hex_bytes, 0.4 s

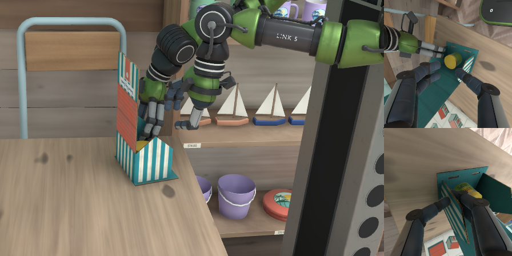R -70 584 1168, -11 85 -51, 54 -38 -75, 0, tips 0 -3 140, 12 9 147, -12 9 146. L 5 473 1068, -39 79 47, 35 60 -72, 28, tips 0 23 145, 12 -22 147, -12 -22 146. Base. Camera 1384, 3 43 90, 100 -8 0

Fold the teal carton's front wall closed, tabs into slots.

800800800800800800FFE80080080080080080080080080064153A5A09B480171CC6D800800800800800800800800800800800800
